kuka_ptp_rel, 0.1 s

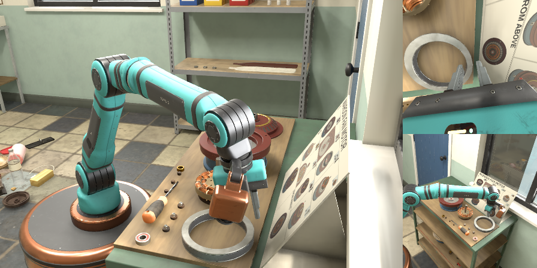R joints 42 29 64 8 80 40, 759 -579 82, 18 2 -98, 98 13 18, 30. Base. Camera 832 -1323 620, -21 89 -41, 98 21 -4

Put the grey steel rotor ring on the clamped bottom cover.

PTP_REL {A1 -0.44, A2 0.74, A3 -1.00, A4 -1.67, A5 1.67, A6 0.61}
